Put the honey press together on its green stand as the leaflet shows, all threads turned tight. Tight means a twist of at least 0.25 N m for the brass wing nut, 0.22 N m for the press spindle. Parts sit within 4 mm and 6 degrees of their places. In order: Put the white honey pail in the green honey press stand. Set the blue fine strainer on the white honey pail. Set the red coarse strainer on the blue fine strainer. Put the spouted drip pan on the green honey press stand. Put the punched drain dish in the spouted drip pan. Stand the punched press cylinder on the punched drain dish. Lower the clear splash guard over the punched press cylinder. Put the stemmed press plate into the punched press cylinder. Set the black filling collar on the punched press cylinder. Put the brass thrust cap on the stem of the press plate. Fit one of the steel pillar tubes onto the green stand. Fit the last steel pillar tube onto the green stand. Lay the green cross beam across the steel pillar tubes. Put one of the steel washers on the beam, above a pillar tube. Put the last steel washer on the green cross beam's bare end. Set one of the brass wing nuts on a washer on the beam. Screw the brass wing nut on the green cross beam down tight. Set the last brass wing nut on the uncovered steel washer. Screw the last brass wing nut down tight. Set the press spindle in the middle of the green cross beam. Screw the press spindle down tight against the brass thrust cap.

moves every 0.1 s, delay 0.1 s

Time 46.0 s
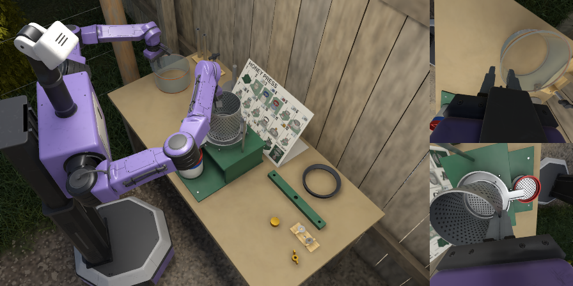C553 R493779490500600500419500442005e475724408 L427816595500600500564500577034e347749572

R500518500 L499544501
R500519500 L500538501500500500500
R500519500 L499523500
R500515500
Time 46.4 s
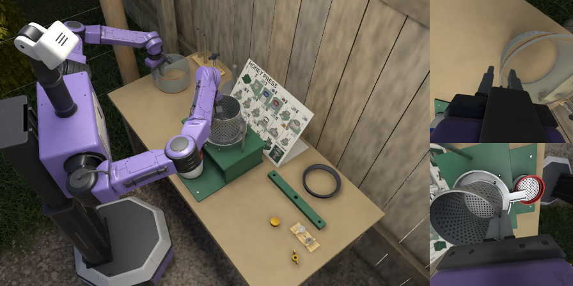C553 R493786490501600501419501442005e475728407 L426830596500600500564500577033e351744574

R500509500
R500502500
Re501504499
hold
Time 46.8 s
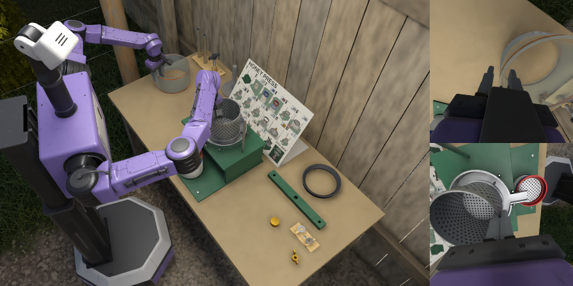C553 R493789490501600500419501442005e475729407 L426830596500600500564500577033e351745574

R500499500501500499500
hold
hold
R500500500500500499517 L500500500500500500466
